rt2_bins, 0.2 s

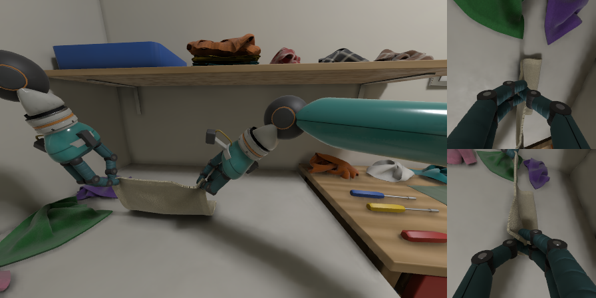R 523 67 896, 27 66 -71, 95 -3 32, 0, tips 0 -3 144, 12 3 147, -12 0 146. L 514 300 905, 33 -17 -93, 94 -3 34, 0, tips 0 4 145, 12 0 145, -12 -2 147. Base. Head 3 17. Camera 201 5 1085, 95 5 -30, 5 -100 0

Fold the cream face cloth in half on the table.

0 119 128 121 128 128 128 255 128 128 128 128 128 128 128 128 128 119 128 121 128 128 128 255 128 128 128 128 128 128 128 128 128 128 128 128 128 128
